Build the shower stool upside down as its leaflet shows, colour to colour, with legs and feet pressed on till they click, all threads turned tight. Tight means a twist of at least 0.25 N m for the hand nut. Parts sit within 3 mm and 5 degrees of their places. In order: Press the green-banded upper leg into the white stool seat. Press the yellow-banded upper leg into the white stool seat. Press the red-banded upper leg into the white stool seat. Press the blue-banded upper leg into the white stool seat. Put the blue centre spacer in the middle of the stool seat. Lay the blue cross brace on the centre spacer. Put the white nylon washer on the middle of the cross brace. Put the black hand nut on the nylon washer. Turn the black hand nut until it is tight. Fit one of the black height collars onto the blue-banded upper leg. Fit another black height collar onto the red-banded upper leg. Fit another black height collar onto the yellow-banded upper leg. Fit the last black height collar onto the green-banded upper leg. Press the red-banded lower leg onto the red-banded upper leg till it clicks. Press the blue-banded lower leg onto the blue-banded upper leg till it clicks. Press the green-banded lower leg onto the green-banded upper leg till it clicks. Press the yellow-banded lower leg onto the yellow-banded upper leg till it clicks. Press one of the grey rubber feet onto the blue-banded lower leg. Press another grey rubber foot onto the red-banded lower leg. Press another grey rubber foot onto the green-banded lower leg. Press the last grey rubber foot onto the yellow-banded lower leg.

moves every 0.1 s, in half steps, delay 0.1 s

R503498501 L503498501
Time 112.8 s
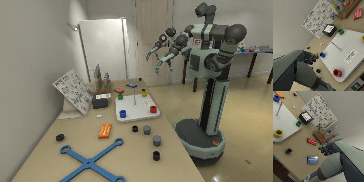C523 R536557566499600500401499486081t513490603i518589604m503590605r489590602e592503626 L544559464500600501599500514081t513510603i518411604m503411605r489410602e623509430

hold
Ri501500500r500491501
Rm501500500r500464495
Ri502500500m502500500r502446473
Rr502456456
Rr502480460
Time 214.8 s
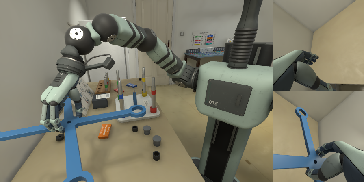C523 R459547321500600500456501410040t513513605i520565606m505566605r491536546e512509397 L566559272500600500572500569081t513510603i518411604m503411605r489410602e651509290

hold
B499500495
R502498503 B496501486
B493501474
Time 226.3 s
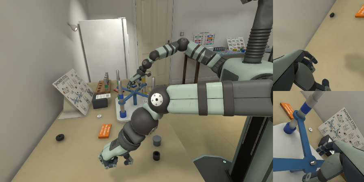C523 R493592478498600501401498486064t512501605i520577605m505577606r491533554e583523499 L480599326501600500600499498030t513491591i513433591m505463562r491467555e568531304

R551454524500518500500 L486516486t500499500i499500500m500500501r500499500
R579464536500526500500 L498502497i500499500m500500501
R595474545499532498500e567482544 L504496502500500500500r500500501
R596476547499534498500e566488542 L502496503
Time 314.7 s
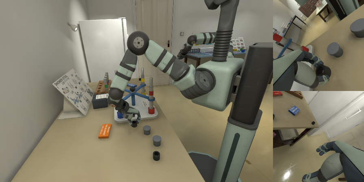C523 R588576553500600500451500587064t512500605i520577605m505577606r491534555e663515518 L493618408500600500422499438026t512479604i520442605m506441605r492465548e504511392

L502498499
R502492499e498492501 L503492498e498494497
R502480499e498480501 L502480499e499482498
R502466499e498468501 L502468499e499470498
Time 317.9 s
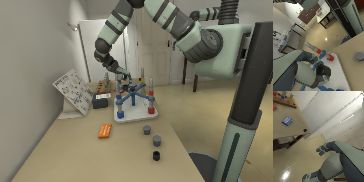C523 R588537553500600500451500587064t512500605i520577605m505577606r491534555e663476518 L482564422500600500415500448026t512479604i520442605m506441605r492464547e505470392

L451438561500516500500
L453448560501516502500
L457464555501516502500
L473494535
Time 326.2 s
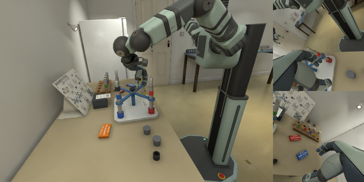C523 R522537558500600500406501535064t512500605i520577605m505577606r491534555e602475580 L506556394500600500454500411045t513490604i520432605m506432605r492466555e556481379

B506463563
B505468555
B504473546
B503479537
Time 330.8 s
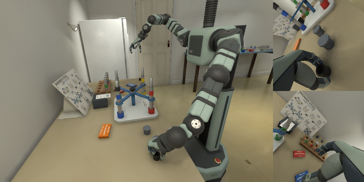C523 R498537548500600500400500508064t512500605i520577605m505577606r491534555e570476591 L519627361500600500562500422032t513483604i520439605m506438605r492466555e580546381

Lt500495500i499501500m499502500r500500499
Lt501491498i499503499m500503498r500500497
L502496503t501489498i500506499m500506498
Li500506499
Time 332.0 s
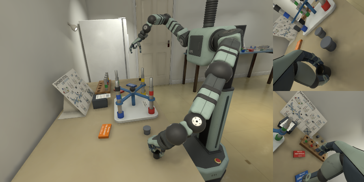C523 R498537548500600500400500508064t512500605i520577605m505577606r491534555e570476591 L519623361500600500561500421025t513479604i520442605m505440605r492466549e580541378

L504426546500508500500
L506420570500512500500r500499499
L507420587500514500500
L507422591502514499500
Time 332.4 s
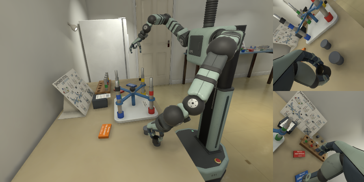C523 R498536548500600500400500508064t512500605i520577605m505577606r491534555e570475591 L519609371499600499556500417025t513479604i520442605m505440605r492465548e577519376

L508424588502516499500e489406527
L506422589500516500500e495410529
L506422589500516500500
L506424589501516497500
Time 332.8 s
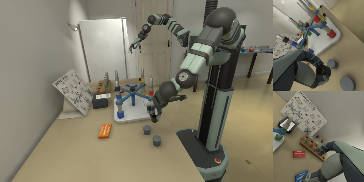C523 R498537548500600500400500508064t512500605i520577605m505577606r491534555e570476591 L520593389499600499547500412025t513479604i520442605m505440605r492464547e575497381

L506424589502516499500
L505424588500516500500
L505424588500516500500
L505426588502516499500
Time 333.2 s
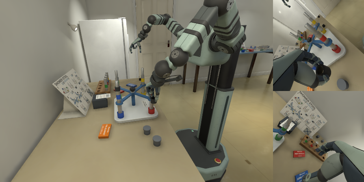C523 R498537548500600500400500508064t512500605i520577605m505577606r491534555e570476591 L520578408499600499537500407025t513479604i520442605m505440605r492464547e575481390

L505426588502516499500
L504426586500516500500
L503428589500516500500
L506430592500516500500
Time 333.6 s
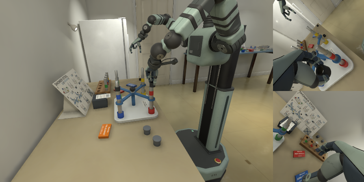C523 R498537548500600500400500508064t512500605i520577605m505577606r491534555e570476591 L521562426499600500526500403025t513479604i520442605m505440605r492464547e577470399

L506438592500516500500
L506454585502516499500
L504490560502510499500
L502522528500504500500
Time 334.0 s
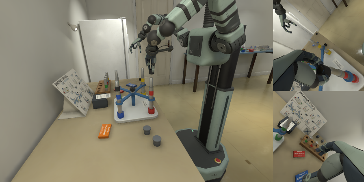C523 R498537548500600500400500508064t512500605i520577605m505577606r491534555e570476591 L522551445500600500515500401025t513479604i520442605m505440605r492464547e579463409

L503526508
hold
hold
hold
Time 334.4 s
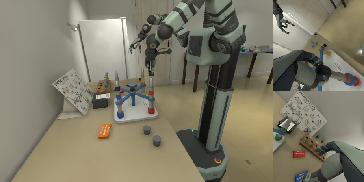C523 R498537548501600500400500508064t512500605i520577605m505577606r491534555e570476591 L521555447500600499514499401025t513479604i520442605m505440605r492464547e576464411

hold
Lt502490498i499505499r499499500
L502500496
L501502494
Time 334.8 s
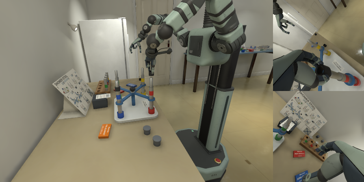C523 R498537548500600500400500508064t512500605i520577605m505577606r491534555e570476591 L521555447500600499514499401025t513479604i520442605m505440605r491464547e576464411

hold
hold
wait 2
L502504499
L500508500502500499500
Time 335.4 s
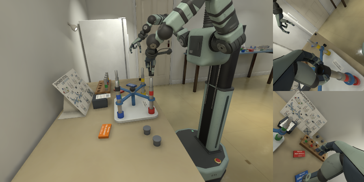C523 R498537548500600500400500508064t512500605i520577605m505577606r491534555e570476591 L521556446500600499514500401025t514479604i520442605m505440605r491464547e576464410

L501510502
L501510502
L503508501
L502508499
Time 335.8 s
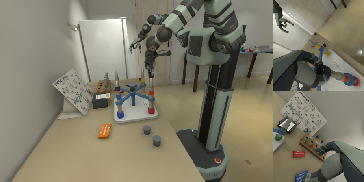C523 R498537548500600500400500508064t512500605i520577605m505577606r491534555e570476591 L521558447500600500514500401025t514479604i520442605m505440605r491464547e575465410

L503510498
L503510498
L503510501
L503506501
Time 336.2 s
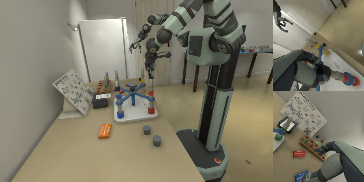C523 R498537548500600500400500508064t512500605i520577605m505577606r491534555e570476591 L521560447500600500514500401025t514479604i520442605m505440605r491464547e574466410

hold
L503500498
Lt500490497
hold
L502498499
L502502499
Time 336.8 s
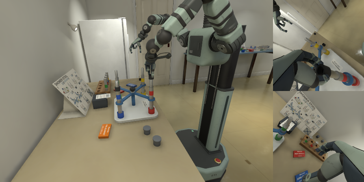C523 R498537548500600500400500508064t512500605i520577605m505577606r491534555e570476591 L521561447500600500514500401025t514479604i520442605m505440605r491464547e573467410

L502516499499500498500
L502534499
L502544499
L502546499
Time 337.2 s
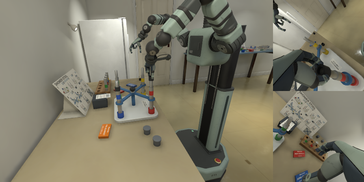C523 R498537548500600500400500508064t512500605i520577605m505577606r491534555e570476591 L521564447501600500514499401025t513479604i520442605m505440605r491464547e571469411

L503542498
L503534498
L502520499
hold
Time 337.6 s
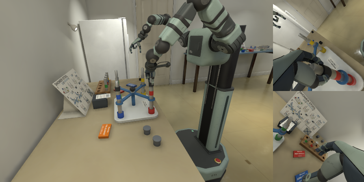C523 R498537548500600500400500508064t512500605i520577605m505577606r491534555e570476591 L521573447501600500514499401025t513479604i520442605m505440605r491464547e567474411

hold
hold
R506526498500492500500t500501500i500499500m500499500 Lt500493498i499504499m500504499
R513556498500484500500t500505500i500496500m500495500 Lt500498500i500501500m500501500
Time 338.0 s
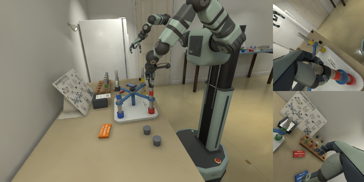C523 R498537548500600500400500508064t512500605i520577605m505577606r491534555e570476591 L521574447501600500514499401025t513479604i520442605m505440605r491464547e566474411

R520584501500476500500t500508500 Lt500501500i500499500m500499500
R522600500500470500500t500504500i500496500m500495500
R523610499500468500500t500504500i500496500m500495500 Lt500501500i500499500m500499500
R523610499498468501500t500504500i500496500 Li500499500m500499500
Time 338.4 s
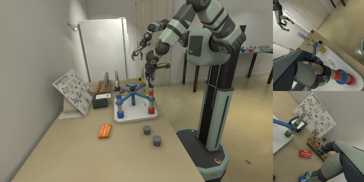C523 R502555548501600500401501489054t513506605i520573605m505572606r491534555e569485597 L521574447501600500514499401028t513481604i520440605m505439605r491464547e566474411

R523610499498468501500t500501500i500499500m500499500 L503490498t500503500i500497500m500497500
R524610501500466500500t500508500i500496500m500496499r500500499 L504478499t500507500i500493500m500494500r500501502
R524610501500466500500t500501500i500498500m500499500r500500501 L504466499t500508500i500493500m500494500r501502505
R525610498498468501500t500506500i500497500m500496500r501500500 L502458499t499506500r501502506
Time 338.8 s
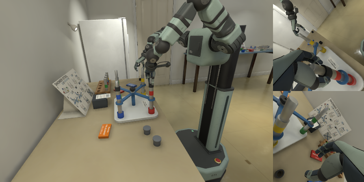C523 R506579548501600500406501466045t513511605i520569605m505568605r491534555e570501604 L521571447501600500514499401037t513485604i520435605m505435605r491464548e567473411

R523612499498468501500t500498500i501500500m500501500r500500501 L502452499i500497500m500498500r500501505
R523610499498468501500 L502452499m500499500r500501504
R521606498500470500500i500501500 L502450499t500501500
R518602498500476500500 L502446496
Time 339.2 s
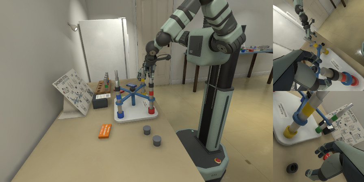C523 R510602548501600500416500446045t513511605i520568605m505568605r492534556e568509604 L521562447501600499514499401045t513489604i520432605m505432605r492466555e572468411

R512580497498486501500 L502450496
R508556497498494501500 L503458498
R503528498 L503474501
hold
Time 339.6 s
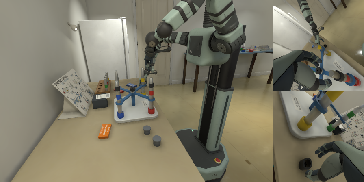C523 R512618548501600500421501439046t513510605i520569605m505568605r491534556e559514599 L521552447501600500514499401045t513490604i520431605m505432605r492467555e577464411

hold
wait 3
R501496497
hold
hold
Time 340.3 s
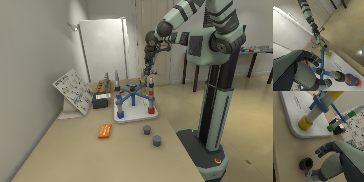C523 R511618548500600500421500439046t513510605i520569605m505568605r491534556e558515598 L521552447501600500514499401045t513490604i520431605m505432605r492467555e577463411

hold
R499518498501498502500
R498536497e477526484 Le496502498
R499544496
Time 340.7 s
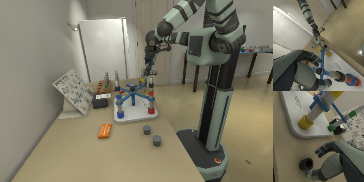C523 R511620548500600500421500438046t513510605i520569605m505568605r491534556e557515598 L521552447501600500514499401045t513490604i520431605m505432605r492467555e577463411

R501536497t500502500i500498500m500498500
R502520499t500505500i500495500m500495500
Rt500509500i500492500m500492500
R502498499t500511500i500490500m500490500
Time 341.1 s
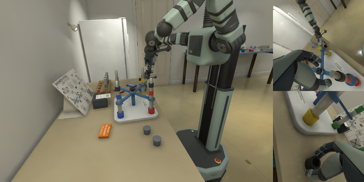C523 R510627547500600500421500438040t513513605i520566605m505565605r491534556e554520594 L521552447501600500514499401045t513490604i520431605m505432605r492467555e577463411

Rt500502500i500498500m500499500
Rt500506498i500496499m500497499r500500498
Rt501510498i499495499m500496499
Rt501512498i499493499m500494499r500500497
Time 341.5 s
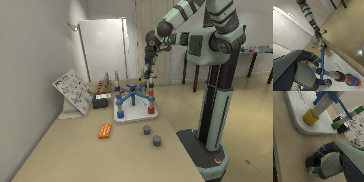C523 R510627547500600500421500438028t512520604i520560605m505560605r491534555e554520594 L521552447501600500514499401045t513490604i520431605m505432605r492467555e577463411

Rt501510498
Rt501511498i500493499m500494499r500500498
Rr500500498
R502490499r500500498
R502482499
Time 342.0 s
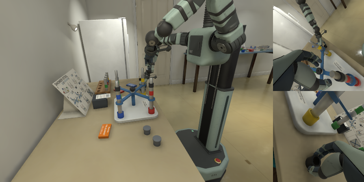C523 R510627547500600500421500438025t513521605i520559606m505558605r491534552e554520594 L521552447501600500514499401045t513490604i520431605m505432605r492467555e577463411

R502482499t501511497m500495498r500500498
R503484498
R503468498
R501444494500498500500r500501498
